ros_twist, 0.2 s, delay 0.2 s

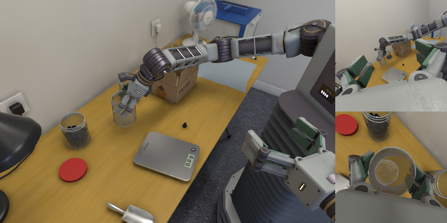R 769 -275 134, 54 -14 -83, -23 -97 1, 89. L 489 162 395, 15 -99 -7, -99 -15 -3, 112. Camera 780 416 731, -20 -71 -68, -97 22 5

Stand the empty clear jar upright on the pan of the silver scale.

right_twist: {linear: {x: -0.133, y: 0.178, z: 0.007}, angular: {x: 0.00, y: 0.00, z: 0.23}}
right_gripper: {position: 0.085}
left_twist: {linear: {x: 0.000, y: 0.000, z: 0.000}, angular: {x: 0.00, y: 0.00, z: 0.00}}
left_gripper: {position: 0.112}
